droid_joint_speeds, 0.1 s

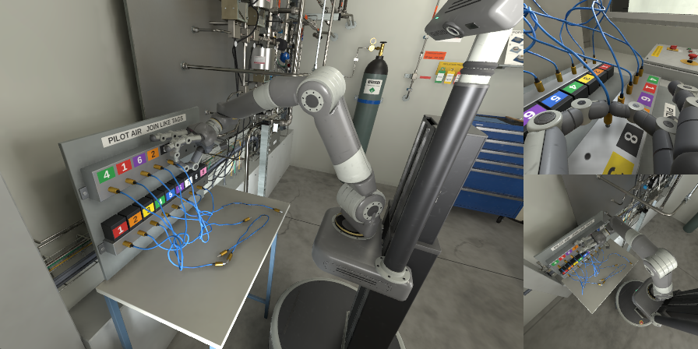R joints -41 27 -55 99 -61 -107 91, 626 233 1030, 15 88 -46, -4 47 88, 0, tips 0 -15 158, 30 94 176, 0 8 160, -30 104 173. Torso joints 561. Camera 97 750 1353, 36 -82 -45, -90 -43 6

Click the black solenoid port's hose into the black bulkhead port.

[0.02, 0.01, 0.01, 0.00, 0.01, -0.01, 0.00, 1.00, 0.000, 0.020, -0.010, 0.000, 0.000, 0.000, 0.000, 0.000, 0.010, 0.000, 0.000, 0.000, 0.000]
